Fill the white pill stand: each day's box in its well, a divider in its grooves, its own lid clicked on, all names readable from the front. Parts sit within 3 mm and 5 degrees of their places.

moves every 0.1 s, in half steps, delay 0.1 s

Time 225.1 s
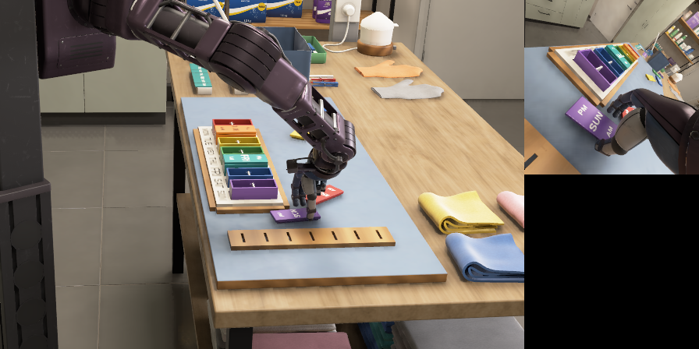C524 R531684626500600500471500596047t512510605i520569605m505570605r491534555l482533550e500596576

R497510500
hold
hold
Rt501507500i500494500m500494500
Rt501513500i500488500m500488500
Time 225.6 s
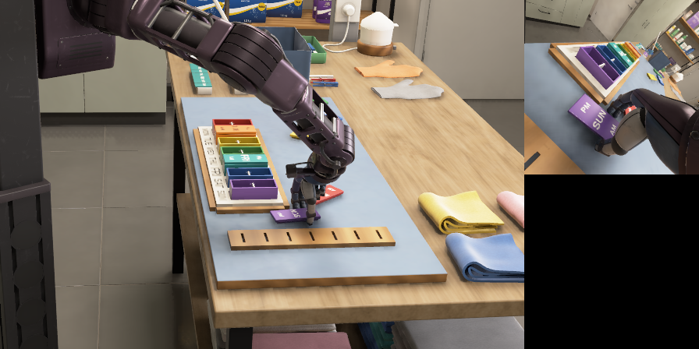C524 R531685626500600500471500596048t512509605i520569605m505569605r491534555l482533550e501597577

Ri500488500m500488500
Rt500503500i499500500m500500499
Rt501509498i499499499m500500499r500500499l500500499
Rt501515497i499497499m500497498r500500497l501500498
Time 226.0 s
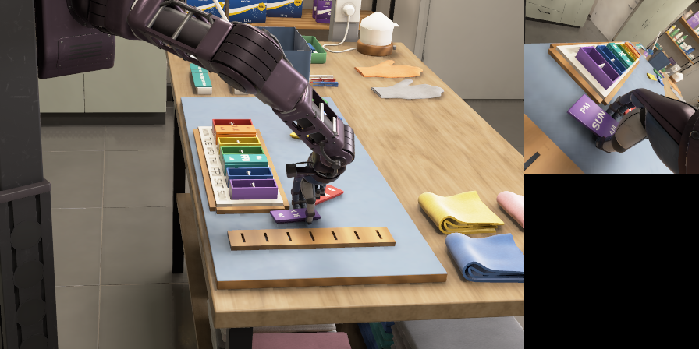C524 R531685626500600500471500596037t512513605i520562606m505562606r491534555l482533550e501597577

Rt501516497i499494499m500494499
Rt501516497i499491498m500491498l501500498
Rt501515497r500500498l501500498
Rr500500498
Rr500500498l500500498
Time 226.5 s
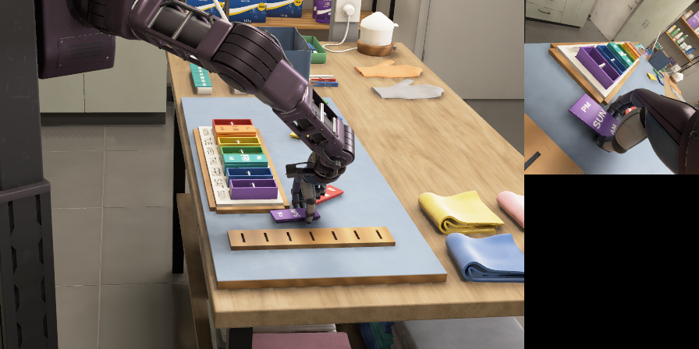C524 R531685626500600500471500596035t512515604i520563605m505563605r492534552l483533547e501597577

hold
R499490502t501516497r500500498l500500498
R499472502
R499454502
R499446502r500501498l500501499
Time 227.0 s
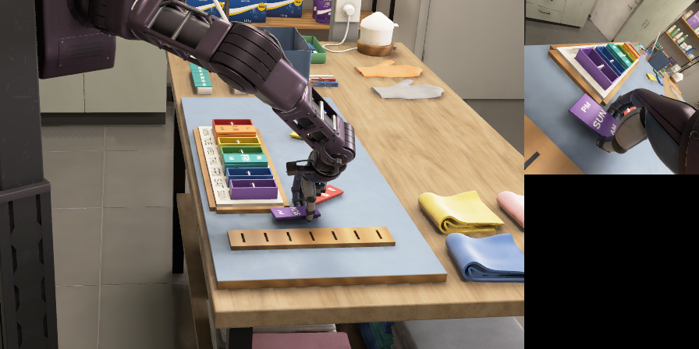C524 R531683626500600500471500596035t512515605i520563605m506563605r492533550l482533545e500596575

R497446500
R499448502
R499460502
R499480502
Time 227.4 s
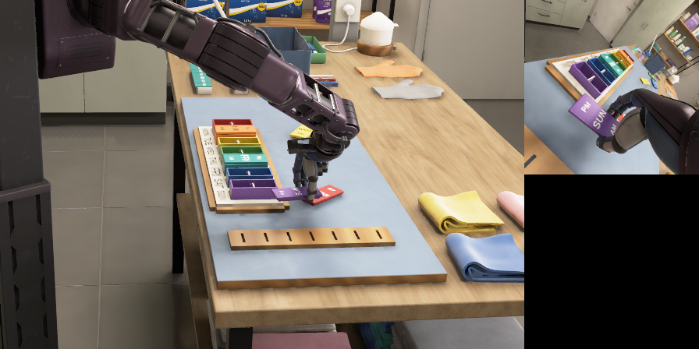C524 R531673626500600500471500596035t512515605i520563605m506563605r492534548l482534544e496594571

hold
hold
hold
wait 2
B501502499
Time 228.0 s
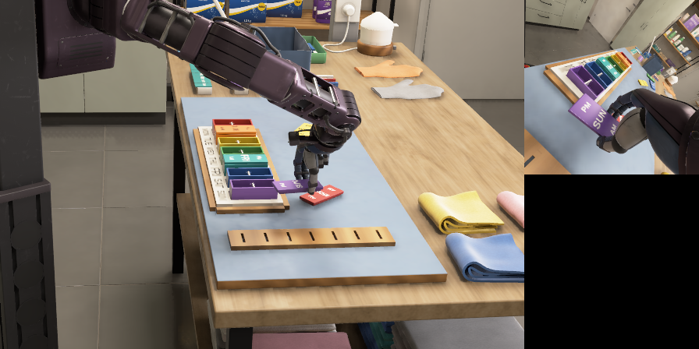C524 R531670626500600500471500596035t512515605i520563605m506563605r492534548l482534544e495594570

B503507498
R498498503 B506515495
B510523492
B513531489
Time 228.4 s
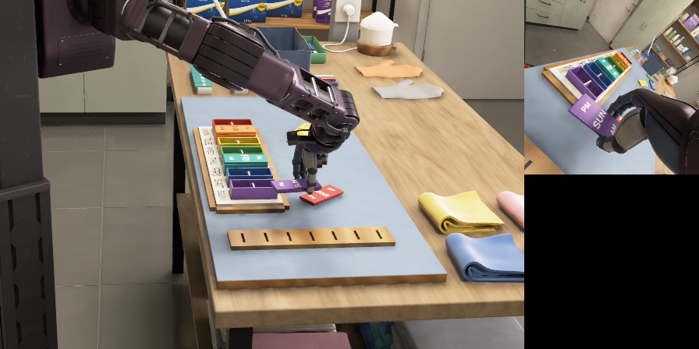C524 R530670628500600500471500596035t512515605i520563605m506563605r492534548l482534544e493594572

B516538488
B519545485
B522550483
B523554482
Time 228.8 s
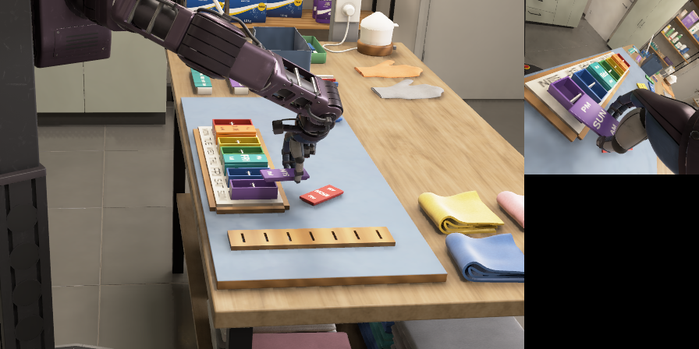C524 R524670640500600500475500597035t512515605i520563605m506563605r492534548l482534544e485594586

B525558481
B527561479
B529565478
B529566478
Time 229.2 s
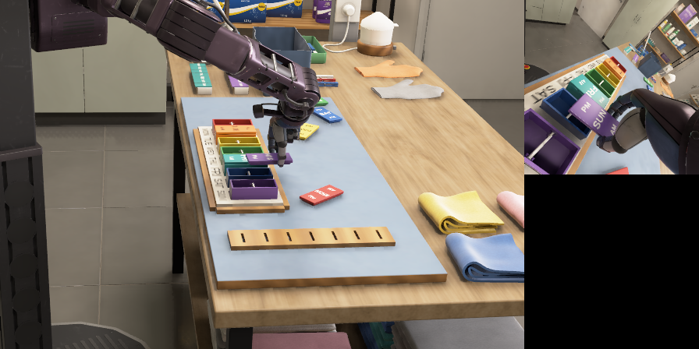C524 R516670659500600500481500598035t512515605i520563605m506563605r492534548l482534544e475594607

B528564478
B527563478
B527562479
Ri500493499m499492498r500501499l500501499 B526559480
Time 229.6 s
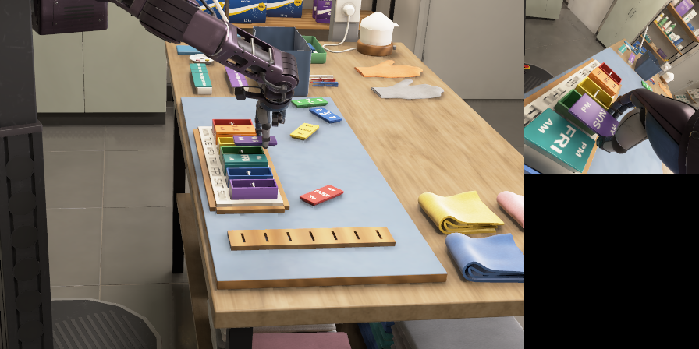C524 R508670684500600500488500599035t512515605i520563605m506563605r492534548l482534544e461594638

B524556481
B522551483
B520546484
B517539486
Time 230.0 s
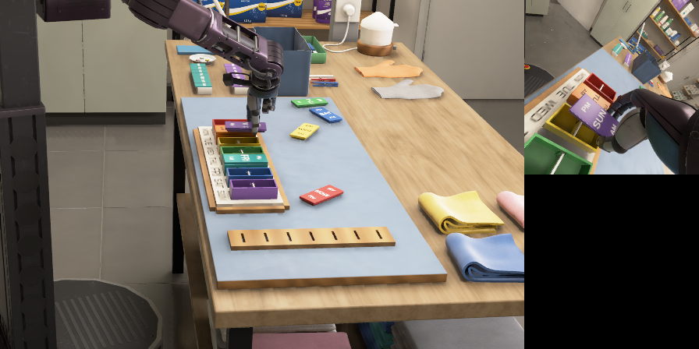C524 R503670703500600500493500600035t512515605i520563605m505563605r492535547l482535543e454594658

B513533489
B510525492
B507517495
B504509497
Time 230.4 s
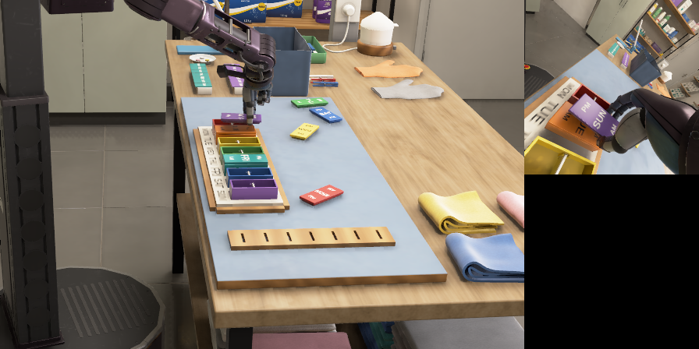C524 R501670713500600500496500600035t512515605i520563605m505563605r492535547l482535543e451594667

hold
hold
hold
hold
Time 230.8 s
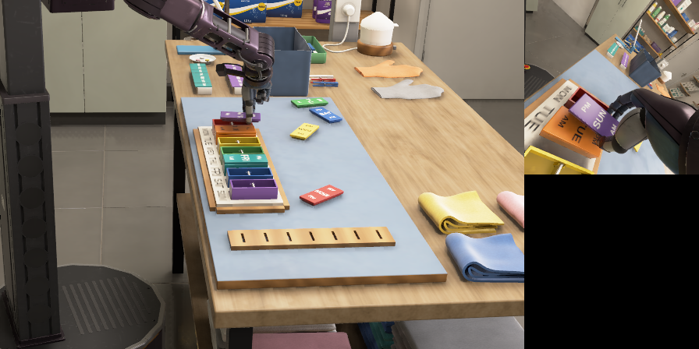C524 R500670714500600500497500600035t512515605i520563605m505563605r492535547l482535543e451594670

hold
R499498494500510500500
R500500480500522500500
R499500464500540500500
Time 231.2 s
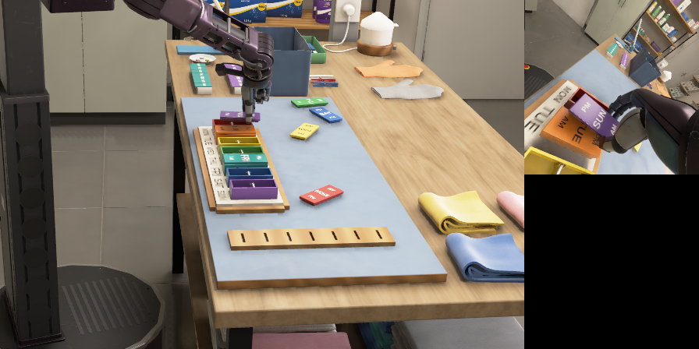C524 R500670714500600500499500600035t512515605i520563605m505563605r492535547l482535543e450594669

R499500454500556500500
R498498446500566500500
R499498444500566500500
R500498443498566499500
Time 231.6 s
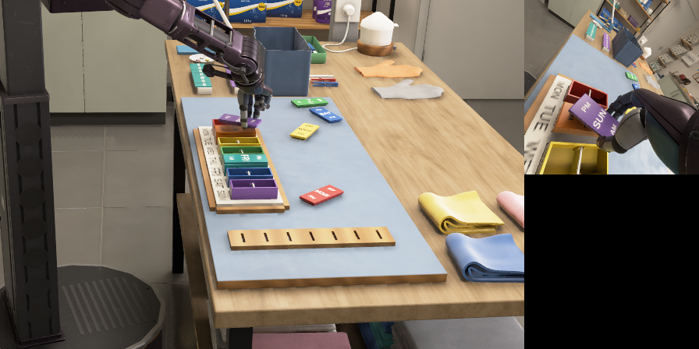C524 R500670705499600500534500594035t512515605i520563605m505563605r492535547l482535543e441592665

R500500443500566500500
R501500446500566500500
R501500446500566500500
R501498448497562500500e488470499
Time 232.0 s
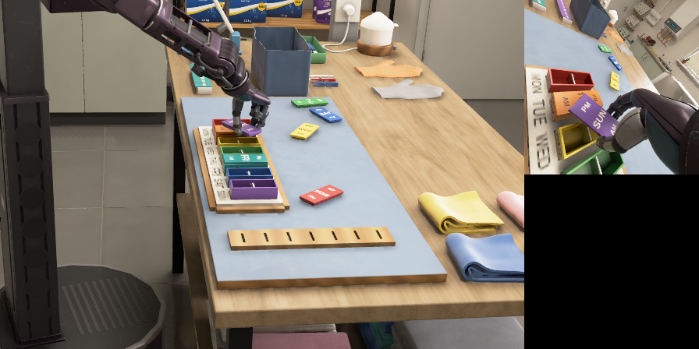C524 R500670693500600501573500569035t512515605i520563605m505563605r492535547l482535543e432589663

R500498453497556500500e500462503
R502498461500550500500
R500500470501542498500
R501500476500536500500t500516497r499501500
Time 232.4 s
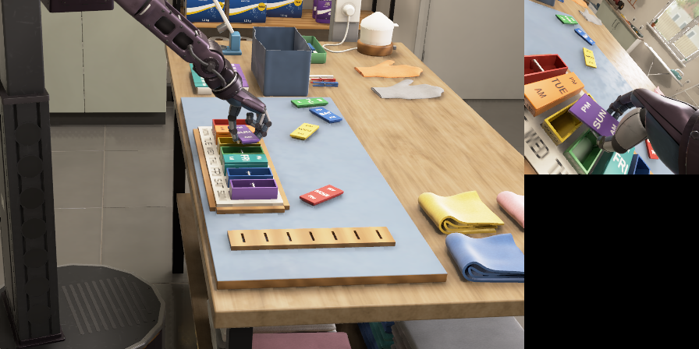C524 R500670682499600500594501534035t512515605i520563605m505563605r492535547l482535543e432581663

R500498473500536500500
R500500463500544500500
R500500453500556500500
R501500448498564499500
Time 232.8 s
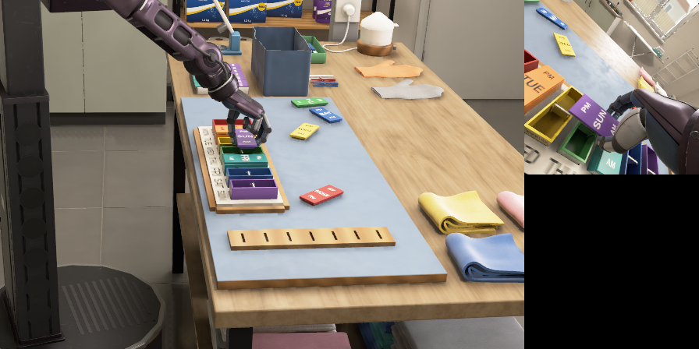C524 R500670676499600500600501508035t512515604i520563605m505563605r491536547l482535543e426585662

R501498446498568499500
R501498446500568500500
R502500444500568500500
R502500444499566502500
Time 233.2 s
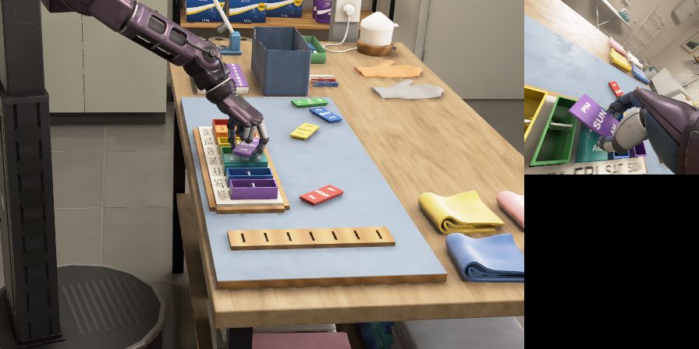C524 R501670664500600501593500463035t512515604i520563605m505563605r491536547l482535543e422592661

R502500444499566502500
R502500444499566502500
R502500444498568499500
R501500446498568499500e540512507
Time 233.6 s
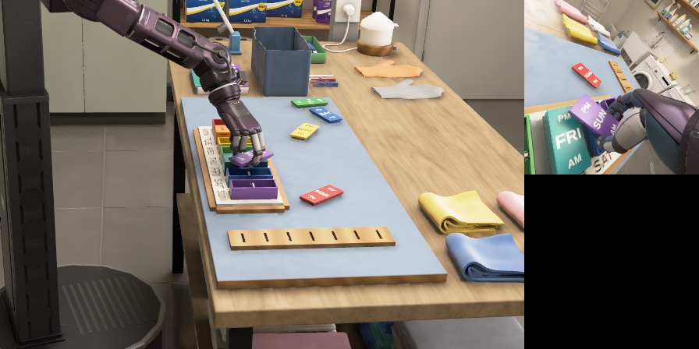C524 R501671651500600501561501421035t512515604i520563605m505563605r491536547l482535543e427594662

R501502448500566500500
R502506457499554502500
R501508468499538502500
R500508483499522502500
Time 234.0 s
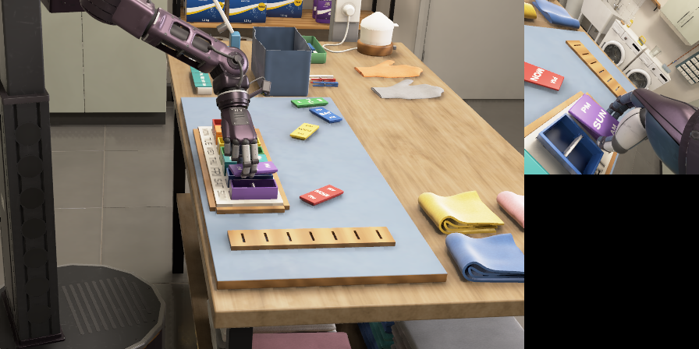C524 R501671641500600501527501404035t512515604i520563605m505563605r491536547l482535543e433595663

hold
R499500502498502499500
hold
hold
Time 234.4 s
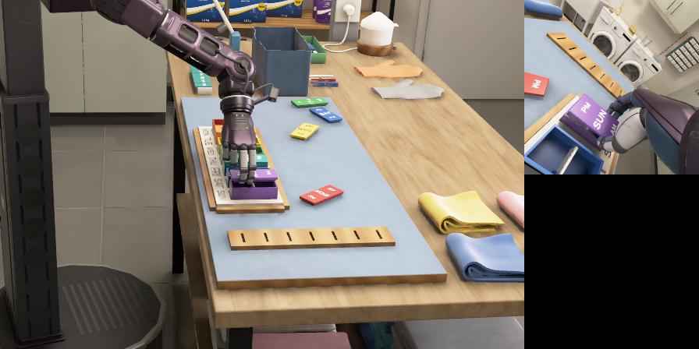C524 R501673639500600500517500401035t512515604i520563605m505563605r491536547l482535543e437595664

R502506501500502500500
R503512500500504500500
R503514502500504500500t502516497
R500512503
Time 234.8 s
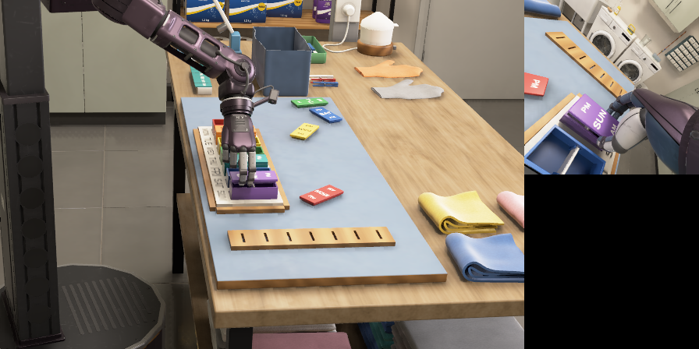C524 R501674638500600500515500401035t512515604i520563605m505563605r491536547l482535543e438595664

R499508502
R499504502
hold
R500500503
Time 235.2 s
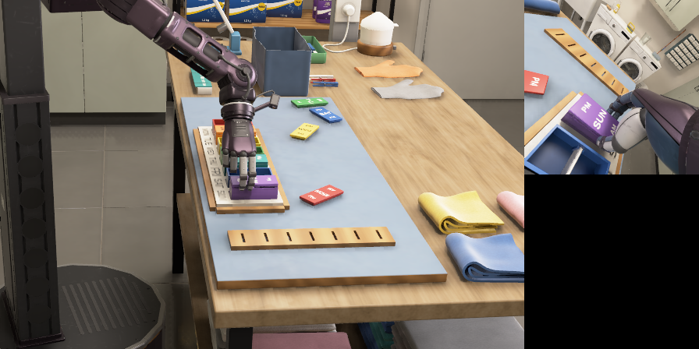C524 R501676638500600500514500401035t512515605i520563605m505563605r491536547l482535543e440595665

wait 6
R500500503
hold
hold
Rt501508499i500496500m500496499
Rt501500500i500499500m500499500
Rt500498500i500502500m500502500
Rt500497500i500504500m500503500
Ri500503500m500503500
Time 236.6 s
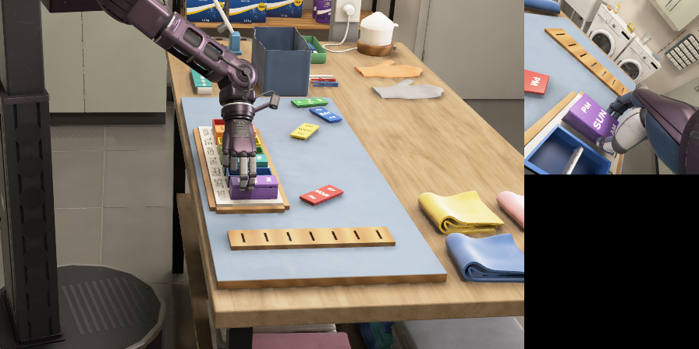C524 R501676638500600500514500401038t512513605i520564605m505564605r491536547l482535543e440595665

R500498503
R500490503r500499503l500500501
R499474502l500498504
R508472503t501504500i499498500m500499500r500498508l501498507
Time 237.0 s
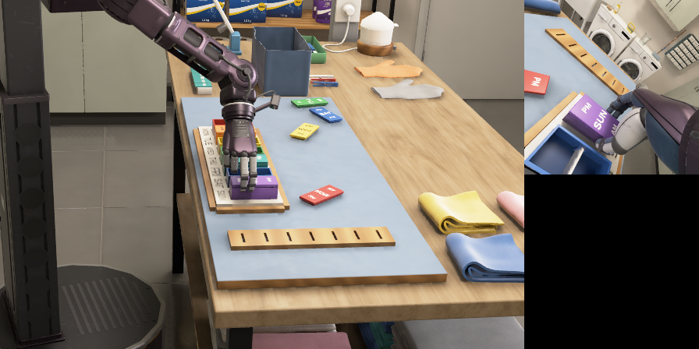C524 R502676639500600500514500401043t512511605i520566605m505567605r491536548l482535543e440595665

R524482505t501509499i499496499m500496499r500499505l501499505
R530494507t501503500i500498500m500499500r500499504l501500503
Rt501507499i500496500m500496500r501500500
R505500504t500498500i500500501m500500501r500500501
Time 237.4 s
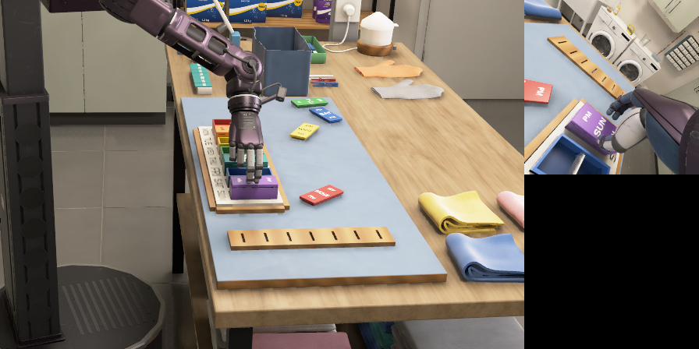C524 R505672639500600500515500401034t513517604i520563605m505564605r491534554l482533549e442595666

Rr500500501l500500501
Rt499503501i500495500m500490500
Rt500506501m500492500
R500498503t500504500i500493499
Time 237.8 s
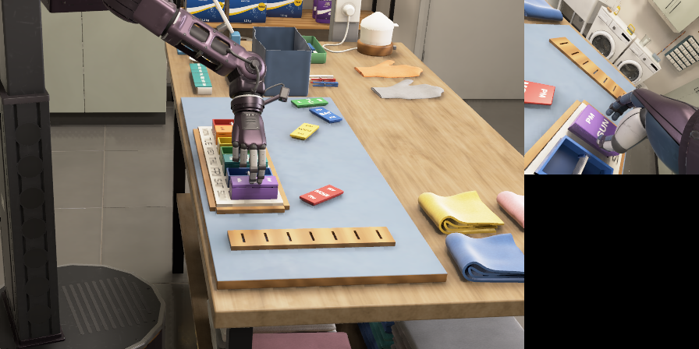C524 R506672639500600500514500401033t513517604i520562606m505562606r492534555l482533550e442595666

Rt500506500i500494500m500497500
Rt500504499i500498500m500498499
Rt500509498i500497499m500495498r500500498l500500498
Rt500502499i500498499m500498499r500500499l500499500
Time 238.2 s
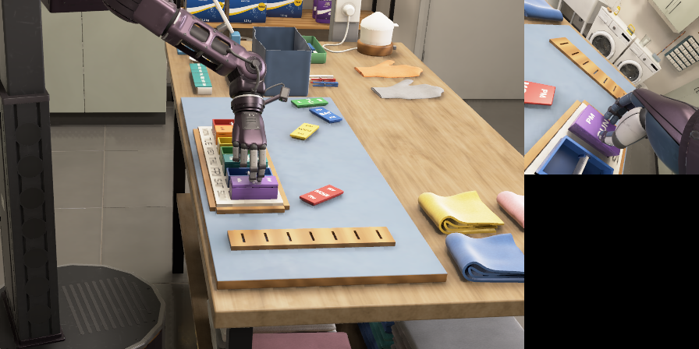C524 R506672639500600500514500401018t513524605i520554605m505554605r492534556l482533550e442595666

Rt500506498i500496499m500497499l500500499
R499502502t500499501i500501501m500501501r500500501l500500501
R499508502t500505499i499499500m500499500r500500499l500500499
R500512503t500495501i500502501m500502501r500500501l500500501
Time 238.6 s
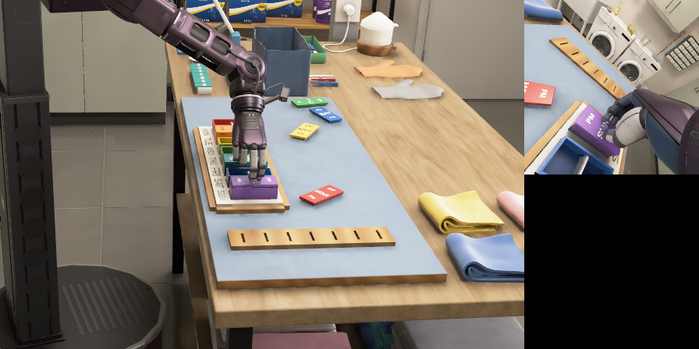C524 R506672639500600500514500401010t513529603i520552605m505551604r492534555l482533549e442595666

R499512502t500496501
R498510503i501501501
Rt499495502m501502501
Rt499495502
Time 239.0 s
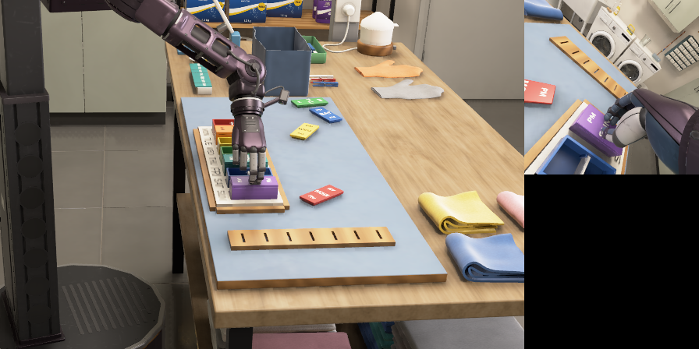C524 R506674639501600500514500401011t513529603i520552605m505552605r492534555l482533550e444595666

R500510503t499494502i500502501
Rt499494501
R500508503t499491501i500505501m500504501
R500498503t499490501i501506500
R502488504500498503500t499490501m500504501
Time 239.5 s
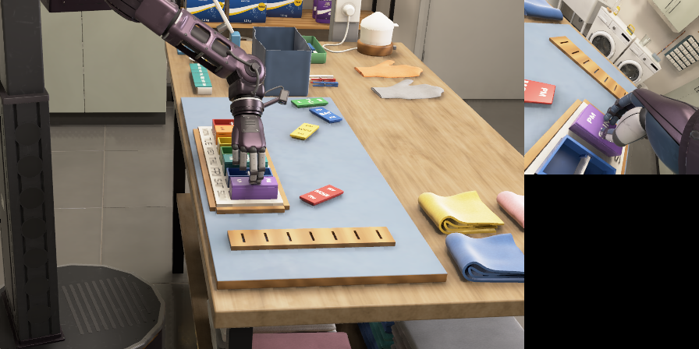C524 R506674639501600500514500401014t513527604i519552605m506553605r492534556l482533550e443595666

R515482506499490502500t499493501i501504500m500503501
R533482512500482500500t500498500i500503500m500503500
R562488521500466500500t501501499i499501500m500502499
R585496526500452500500t501499499i499504500m500504499
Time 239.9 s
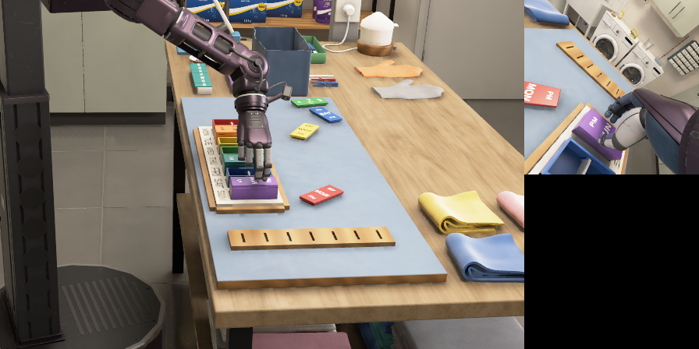C524 R509671640500600500521500402027t512518605i521558605m506557606r492534556l482533550e444595666

R600500530500444500500
R603504529498444499500t500495500i500505500m500505500
R596516529498448499500t500495500i500504500m500505500
R581532525501454498500t500495500i500505500m500505500e574530555
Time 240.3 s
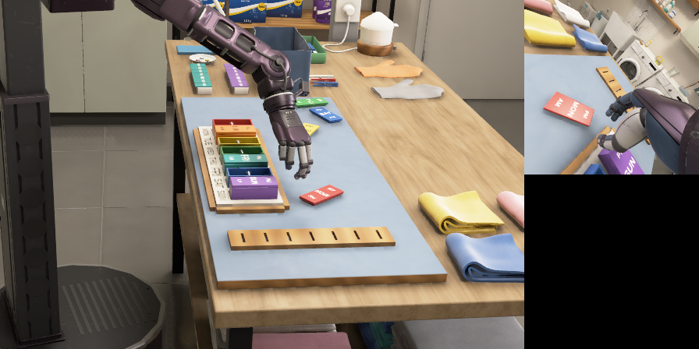C524 R528671645499600500554501416033t513517604i520562605m506562605r492534556l482533550e456594672

R552534517500470497500t500494500i500506500m500506500e550536543
R524526508500486497500
R505512504
R499502502498498499500
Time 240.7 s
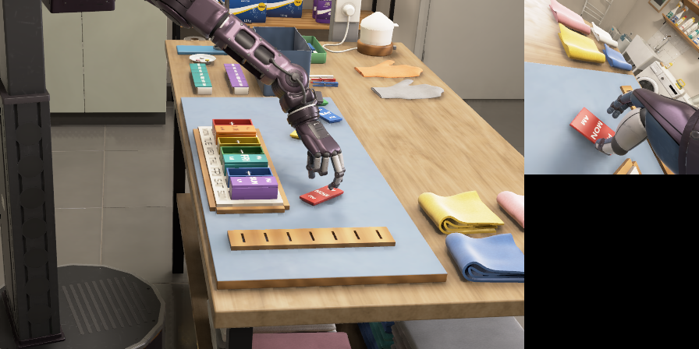C524 R540678648499600500571501430046t512510604i520569605m506569605r492534556l482533550e467600681

hold
R498498503
hold
hold
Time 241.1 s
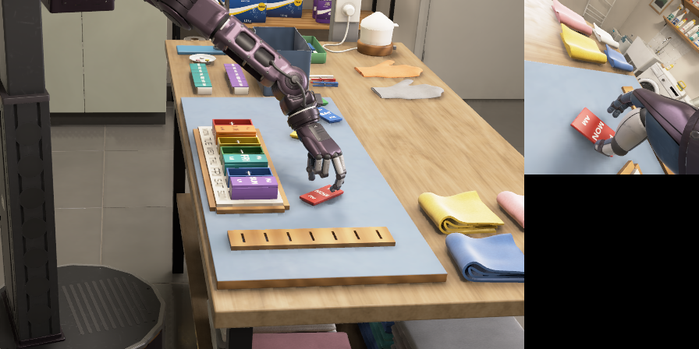C524 R540678648500600500572500431048t512509604i520569605m506569605r492534556l482533550e467600681

R498516503500504500500
R498530503502506501500
R498534503
R498526503
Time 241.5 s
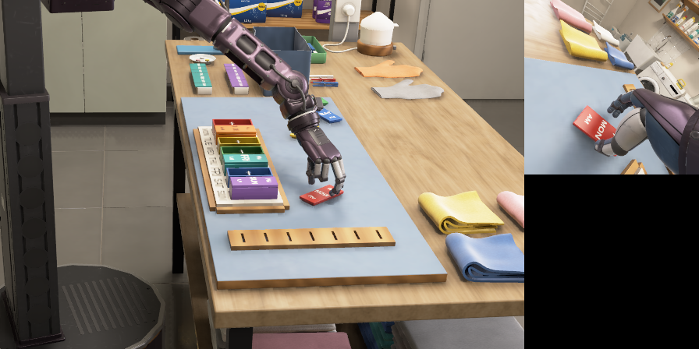C524 R540681648500600500570501429048t512509604i520569605m506569605r492534556l482533550e469602683

R496514502
R496508502
hold
hold
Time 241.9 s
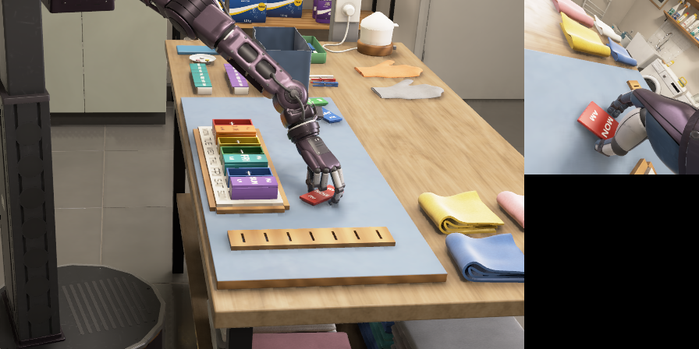C524 R540685648500600501570501429048t512509604i520569605m506569605r492534556l482533550e470606685

hold
R498500503500500500500t500507500i500494500m500495500
Rt500513500i500488500m500488500
Rt500513500i500488500
Rt500501500i500500499m499500500
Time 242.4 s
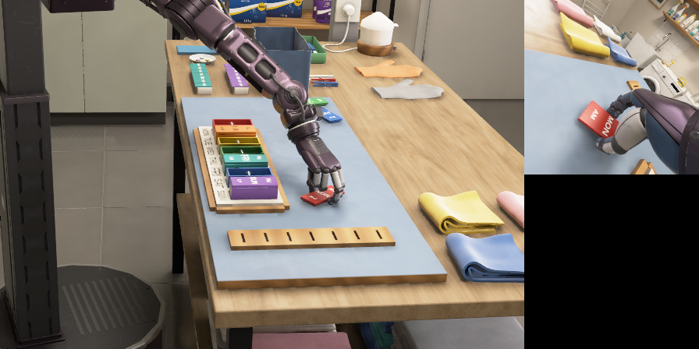C524 R541685648500600500570500429038t512514605i520565606m506565605r492534556l482533550e470606685

Rt501508498i499500499m499499499r500500499l501500498
Rt502515497i499497499m499497498r500500497
Rt502515497i499495500m500495499
Rt501515497i500492499m500492498l501500498
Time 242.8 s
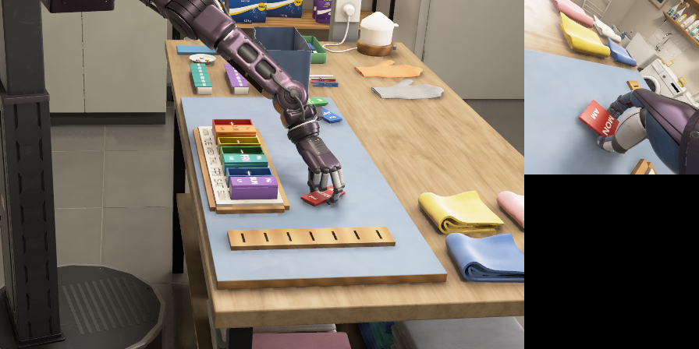C524 R541685648500600501570501429036t513516604i520565605m505565605r492534554l482533549e470606685

Ri500491499r500500498
Rm500491498r500500498l500500498
R496500505r500500498l500500498
hold
Rm500492498r500500498l500500498
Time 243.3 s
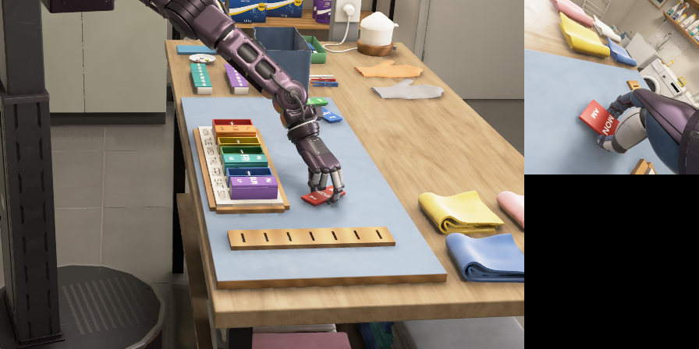C524 R541685648500600500570500429035t513516604i520564605m505564605r492533551l482533546e470606685

R496494505
R496480505
R494462508500494500500t500515497i499492499r500501498l500501499
R486446519500484500500
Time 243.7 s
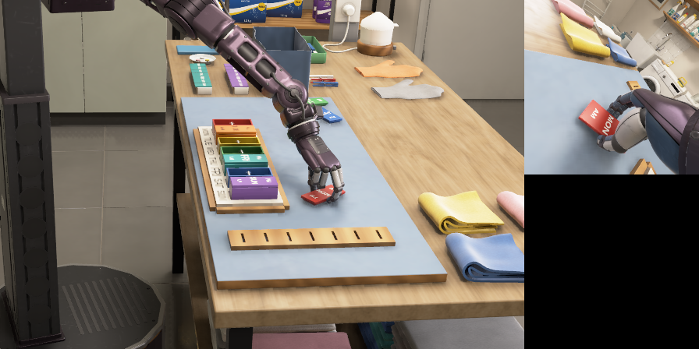C524 R541684648500600501570501429035t513516604i520564605m506564605r492533549l482533544e470605685

R474442535500468500500
R460444553500450500500
R452456567500436500500
R450474573501430498500t501515497r500501499l500501499
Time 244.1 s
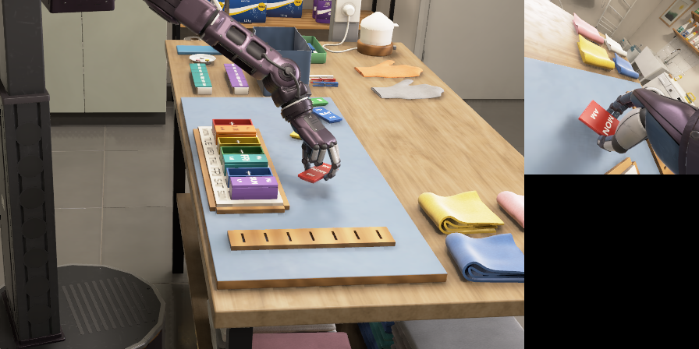C524 R536674654499600500583500445035t512516604i520564605m506564605r492534548l482534544e458596674

R452490574503430500500
R452498574502430501500
R451500576502428501500e461500486
R449500574500428500500r499501500e465504486
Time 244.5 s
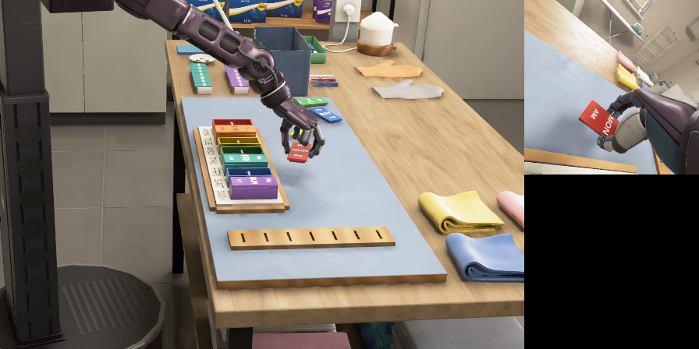C524 R527670668500600500600500490035t512516604i520564605m506564605r492535547l482535543e446593667

R452500574501428498500e474504491
R451500576502428501500e479508494
R451500576502428501500
R451498576502428501500
